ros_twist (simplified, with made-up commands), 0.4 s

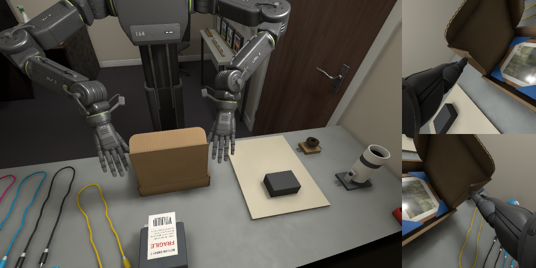R 551 -168 162, -9 -3 -100, 95 31 -10, 24, tips 48 87 62, 23 121 81, 4 126 89, -14 122 81, -34 103 71. L 559 162 164, -9 3 -100, -93 35 10, 25, tips 46 -87 63, 22 -121 82, 3 -129 85, -15 -122 82, -34 -103 72. Base. Camera 1018 5 650, -72 15 -68, 20 98 0

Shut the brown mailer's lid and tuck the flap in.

right_twist: {linear: {x: 0.046, y: -0.017, z: 0.008}, angular: {x: -0.03, y: 0.03, z: 0.70}}
right_gripper: {position: 0.026}
right_thumb: {thumb_x: 0.000, thumb_y: 0.000, thumb_z: 0.000}
right_index: {index_x: 0.000, index_y: 0.000, index_z: 0.000}
right_middle: {middle_x: 0.000, middle_y: 0.000, middle_z: 0.000}
right_ring: {ring_x: 0.000, ring_y: 0.000, ring_z: 0.000}
right_little: {little_x: 0.000, little_y: 0.000, little_z: 0.000}
left_twist: {linear: {x: 0.050, y: 0.014, z: 0.007}, angular: {x: 0.01, y: 0.03, z: -0.71}}
left_gripper: {position: 0.028}
left_thumb: {thumb_x: 0.002, thumb_y: 0.000, thumb_z: 0.000}
left_index: {index_x: 0.000, index_y: 0.000, index_z: 0.000}
left_middle: {middle_x: 0.000, middle_y: 0.000, middle_z: 0.000}
left_ring: {ring_x: 0.000, ring_y: 0.000, ring_z: 0.000}
left_little: {little_x: 0.000, little_y: 0.000, little_z: 0.000}
cmd_vel: {linear: {x: 0.000, y: 0.000}, angular: {z: 0.000}}
